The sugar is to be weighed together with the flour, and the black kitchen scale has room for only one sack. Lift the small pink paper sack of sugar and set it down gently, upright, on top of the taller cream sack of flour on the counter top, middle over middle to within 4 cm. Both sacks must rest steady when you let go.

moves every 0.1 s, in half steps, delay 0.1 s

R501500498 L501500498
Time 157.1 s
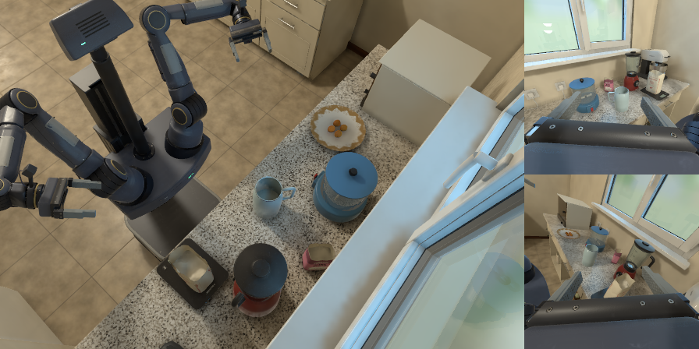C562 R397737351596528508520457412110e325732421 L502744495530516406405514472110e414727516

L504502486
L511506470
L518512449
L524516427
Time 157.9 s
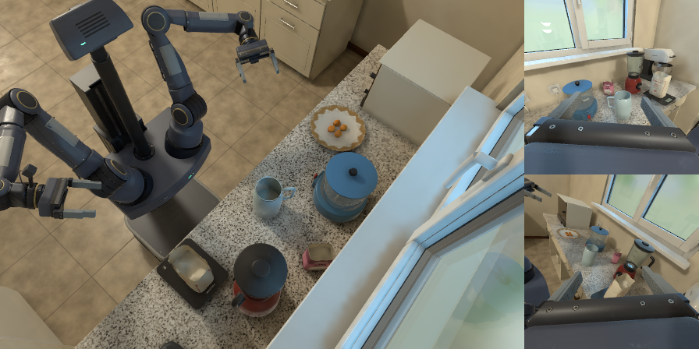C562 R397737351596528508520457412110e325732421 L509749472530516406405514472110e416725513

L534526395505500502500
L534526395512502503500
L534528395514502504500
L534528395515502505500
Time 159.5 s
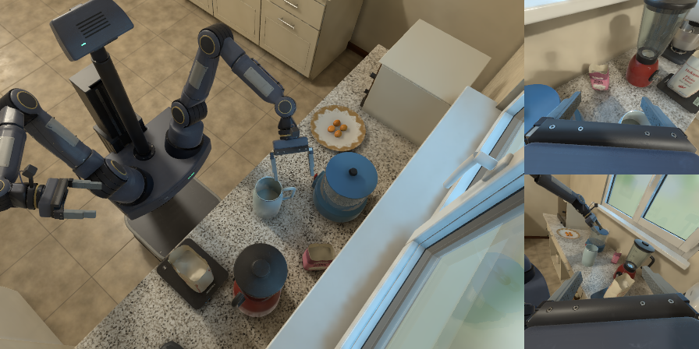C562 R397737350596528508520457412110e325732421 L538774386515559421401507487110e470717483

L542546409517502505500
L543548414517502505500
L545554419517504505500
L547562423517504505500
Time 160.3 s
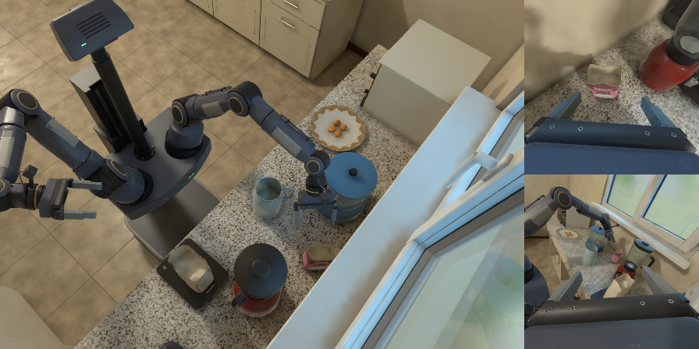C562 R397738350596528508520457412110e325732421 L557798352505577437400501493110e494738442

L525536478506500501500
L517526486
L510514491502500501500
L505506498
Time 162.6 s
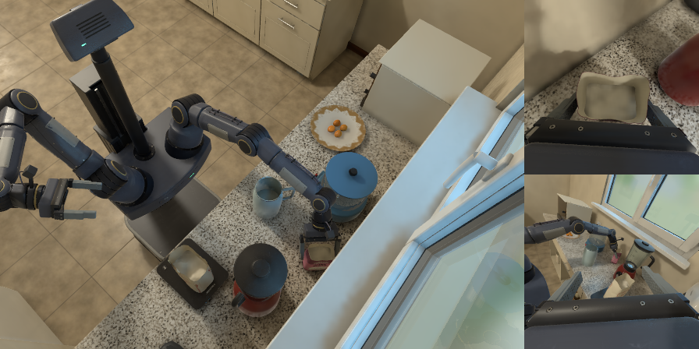C562 R397737350596528508520457412110e325732421 L563823334504580440400500494110e502767422

L500506496
L498502499
hold
L499498502498500499468
hold
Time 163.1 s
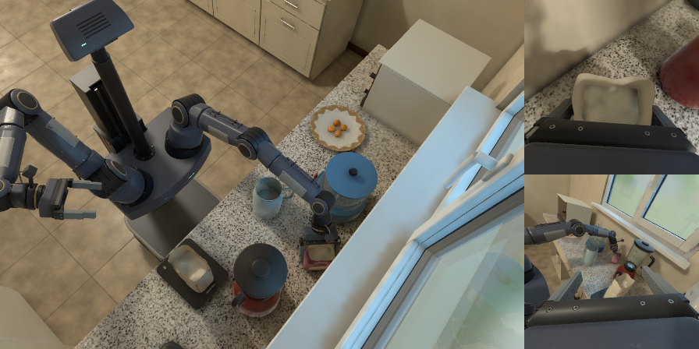C562 R397737350596528508520457412110e325732421 L563825333504580440400500493110e502771420

L499498502500500500500
hold
hold
hold
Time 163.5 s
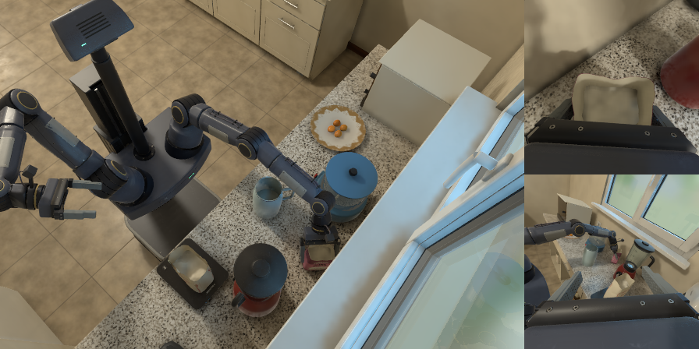C562 R397738350596528508520457412110e325732421 L563825333504580440400500493100e502771420

hold
hold
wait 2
L493480506500500500490
L490460509
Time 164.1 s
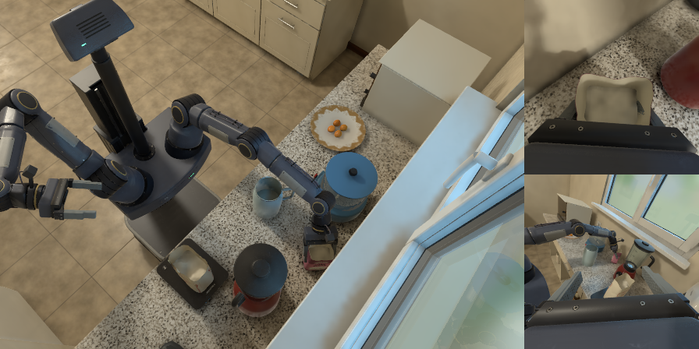C562 R397738350596528508520457412110e325732421 L563825333504580440400500493086e502771420

L488428512
L486406518
L481388522
L479384523
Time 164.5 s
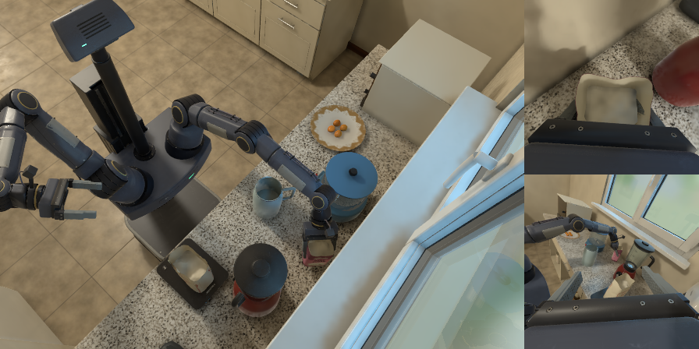C562 R397737350596528508520457412110e325732421 L561814335504580440400500493085e500762423

L476386524
L473392525500498500500
L464392528
L456394531498498499500
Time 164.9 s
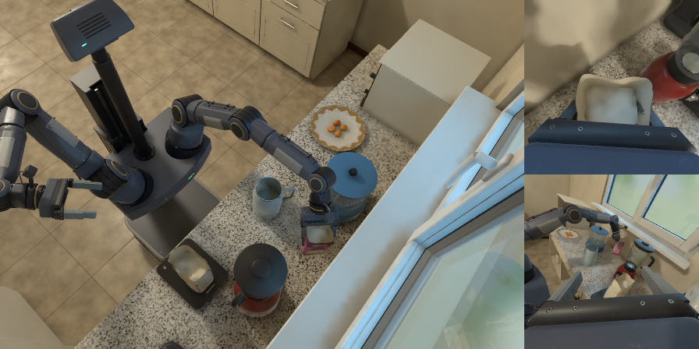C562 R397737350596528508520457412110e325732421 L556792340504580440400500493085e495749427

L446402537
L438414540
L426430544500498500500
L414442545
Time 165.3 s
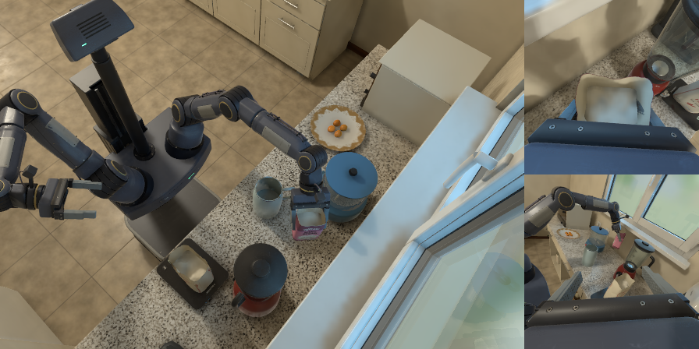C562 R397737350596528508520457412110e325732421 L545773346505580440400500492085e486734436

L405458547
L402474544500498500500
L398484533
L395486519
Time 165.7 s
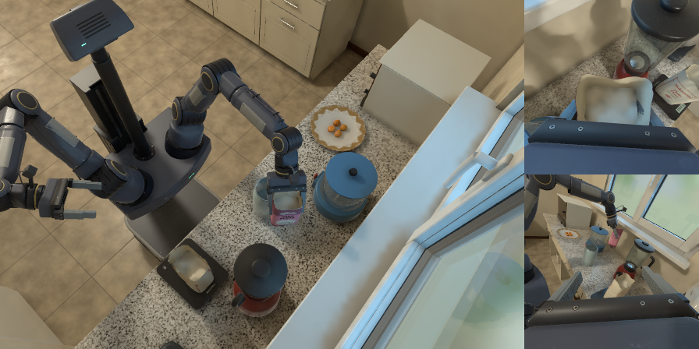C562 R397737350596528508520457412110e325732421 L526765355506580440401501490085e472720451

L392488502
L392490487500498500500
L397490472
L402490459
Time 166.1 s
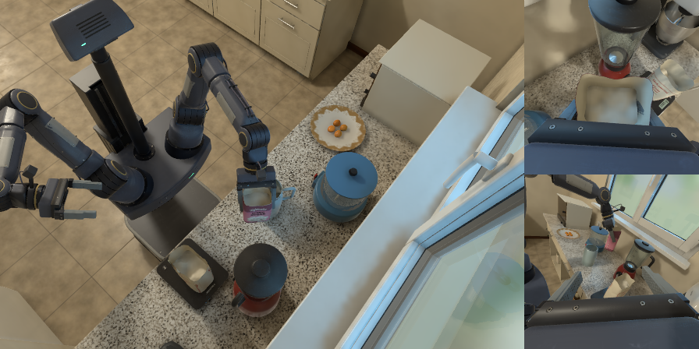C562 R397737350596528508520457412110e325732421 L503764356507580441401501489085e462714460

L407492448499500502500
L410492441
L416494438e459504449
L416494434498498499500e444508440
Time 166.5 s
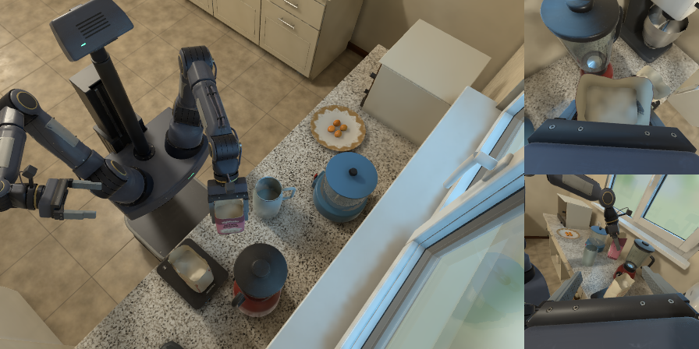C562 R397738350596528508520457412110e325732421 L486763346507580441401500488085e456714454

L417494430e430512432
L421494432e426518430
L426496439e433522435
L434500447e442526444
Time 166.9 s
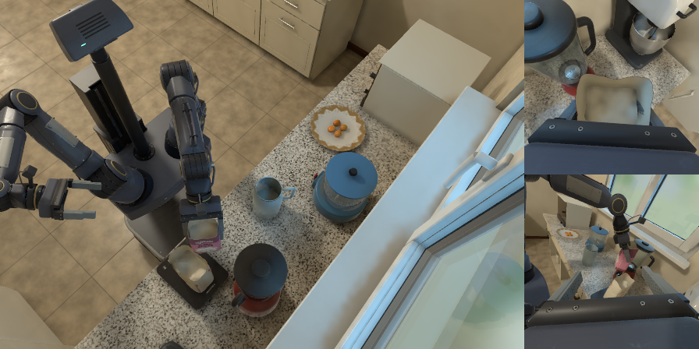C562 R397738350596528508520457412110e325732421 L466764329508580441401500487085e442716440

L450510460e452524455
L463518470e463522466
L481522485e474514480
L491518496
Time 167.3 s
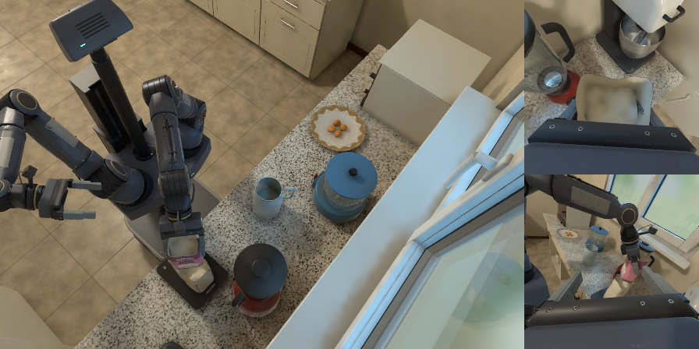C562 R397738350596528508520457412110e325732421 L455767319508580440401500487085e431722430

L498508504
hold
hold
hold
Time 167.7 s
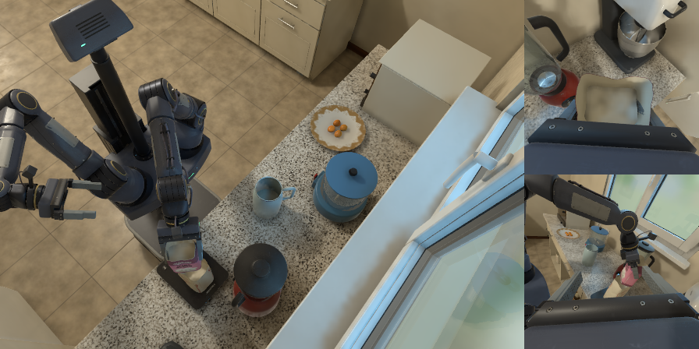C562 R397738350596528508520457412110e325732421 L453770318508580440401500487085e430722429

L500494504
hold
L502494505
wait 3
L498494505
L498498505
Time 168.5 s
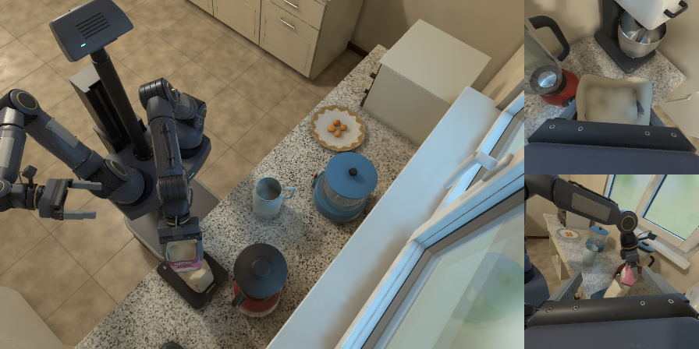C562 R397738350596528508520457412110e325732421 L454770318508580440401500487085e430722429

L499502506e486502496
L500504504
L500504504
L500502504
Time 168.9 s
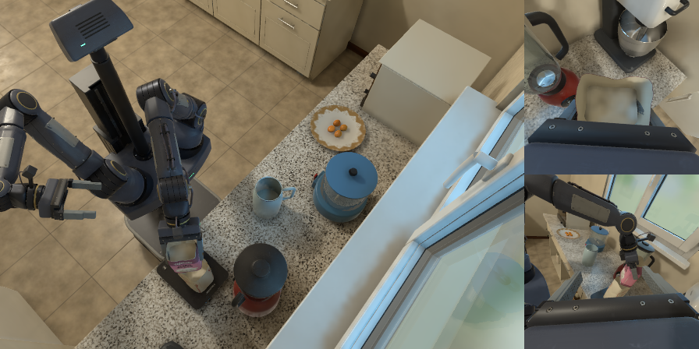C562 R397738350596528508520457412110e325732421 L454772318508580440401500487085e428723429

L500502504
L500502504
L500506504
L500494504
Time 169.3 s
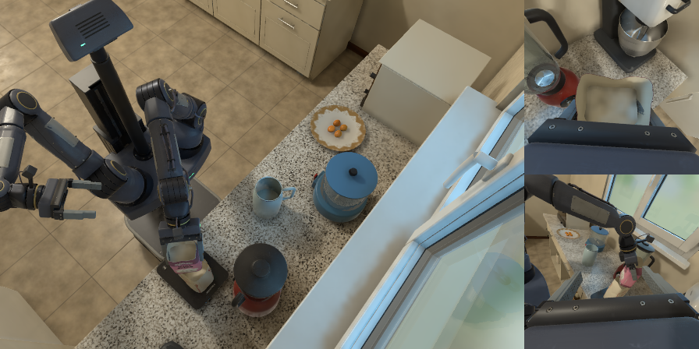C562 R397738350596528508520457412110e325732421 L454773318508579440401500487085e428723429

hold
hold
hold
hold
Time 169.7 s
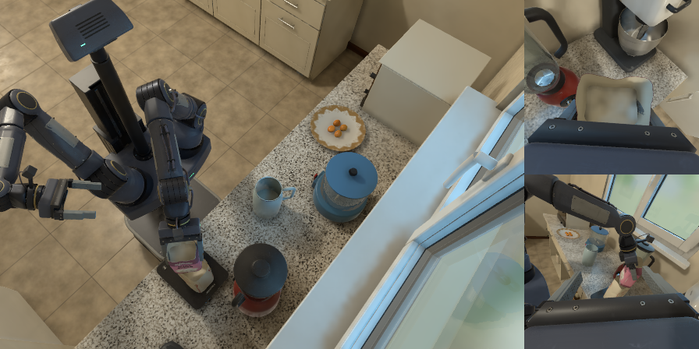C562 R397738350596528508520457412110e325732421 L454773318508580440401500487085e428723428

hold
L501498503500500500525
hold
hold
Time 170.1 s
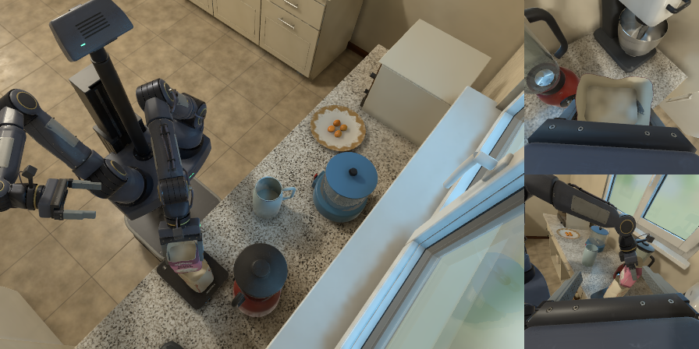C562 R397738350596528508520457412110e325732421 L454773318507580440401500487085e428723428

hold
hold
hold
hold
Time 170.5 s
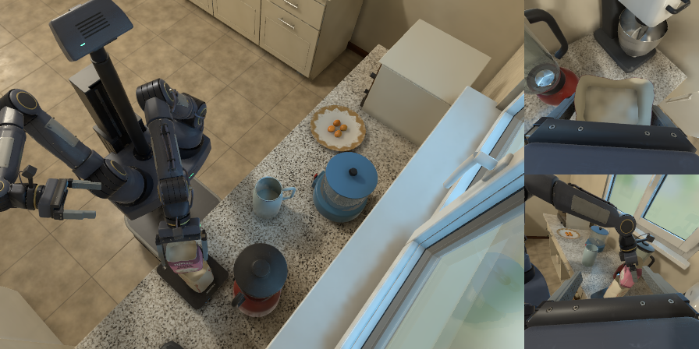C562 R397738350596528508520457412110e325732421 L454773318508580440401500487110e428723428

L500490511
L497476521e488492517
L496458533e480490526
L493448541e483486534
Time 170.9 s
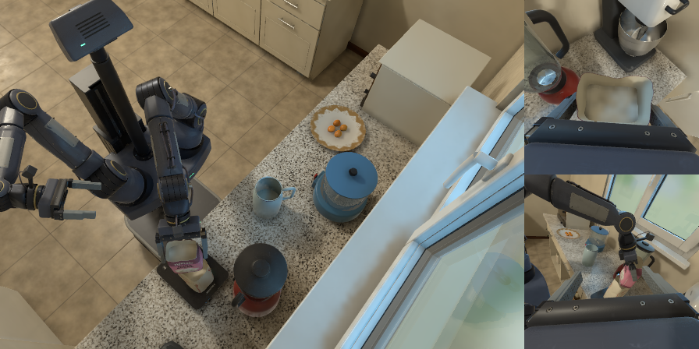C562 R397738350596528508520457412110e325731421 L454771320508580440401500487110e427722430

L494436548e494480543
L496430553e499476548
L495430555e500478548
L493438550e501484542
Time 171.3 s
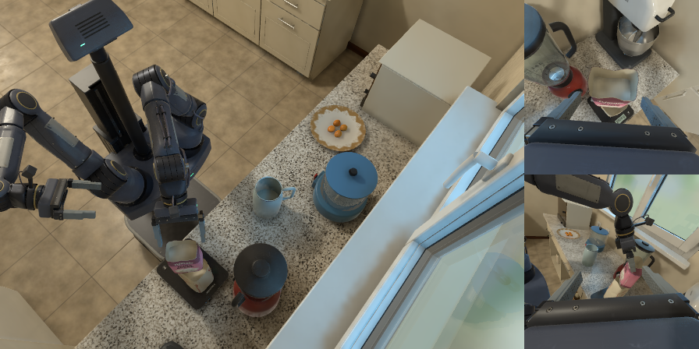C562 R397738350596528508520457412110e325731421 L452758329508580440401500487110e425718439

L495448541e502490534
L495454535e503492528
L499464528e502492521
L499472522e502494514
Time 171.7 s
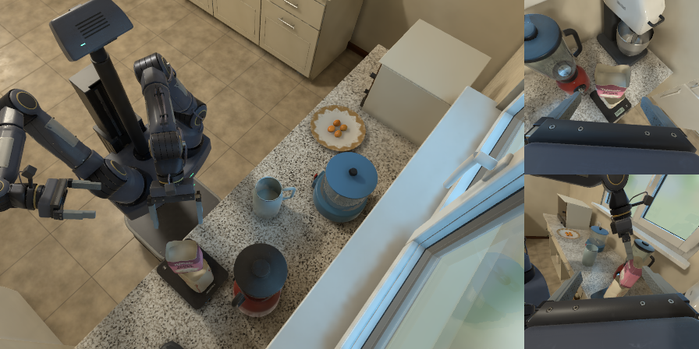C562 R397738350596528508520457412110e325732421 L451748337508580440401500487110e426715447

L501486513
hold
hold
hold
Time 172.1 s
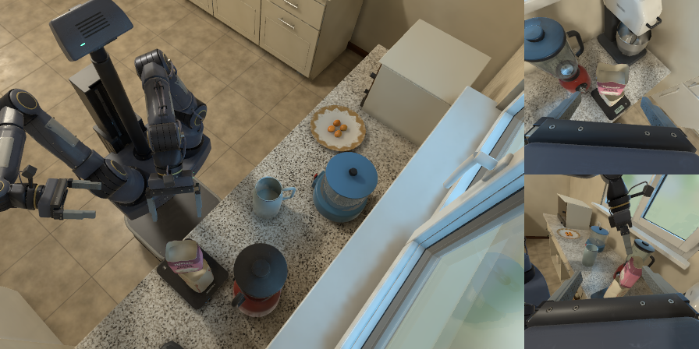C562 R397738350596528508520457412110e325732421 L451743340508580440401500487110e426714449

hold
hold
hold
hold
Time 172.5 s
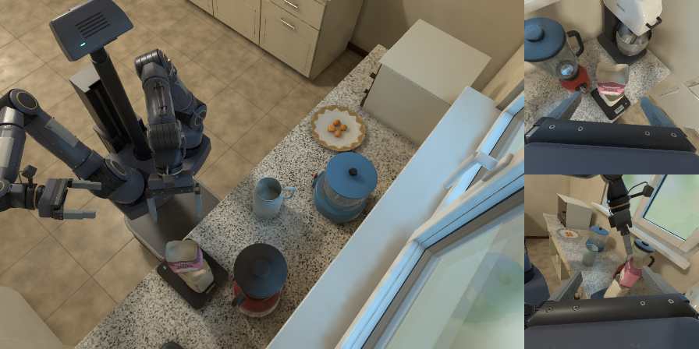C562 R397738350596528508520457412110e325732421 L451743340508580440401500487110e426714449

hold
hold
hold
hold
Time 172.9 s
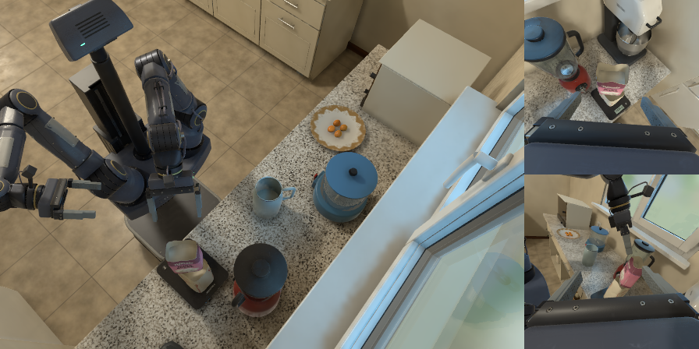C562 R397738350596528508520457412110e325732421 L451743340508580440401500487110e426714449

done
